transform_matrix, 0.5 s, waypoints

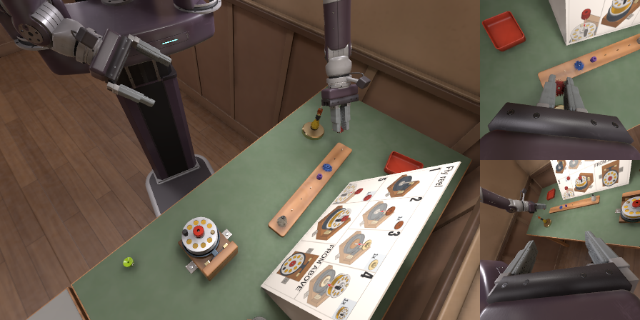R 274 -2 330, 41 73 -54, 61 -67 -43, 94. L 447 480 111, 58 -11 -81, -20 -98 -1, 20. Base. Camera 781 -60 676, -52 28 -81, 47 88 1
right matrix: 0.676 0.609 0.414 0.274 0.154 -0.666 0.730 -0.002 0.720 -0.430 -0.544 0.330; gripper: 0.094
left matrix: 0.791 -0.199 0.579 0.447 -0.168 -0.980 -0.108 0.480 0.589 -0.012 -0.808 0.111; gripper: 0.020
base: 0.000 0.000 0.000

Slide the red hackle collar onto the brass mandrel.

right matrix: 0.676 0.610 0.414 0.273 0.153 -0.666 0.730 -0.002 0.721 -0.430 -0.544 0.331
left matrix: 0.803 -0.154 0.575 0.366 -0.127 -0.988 -0.087 0.474 0.582 -0.004 -0.813 0.163; gripper: 0.015
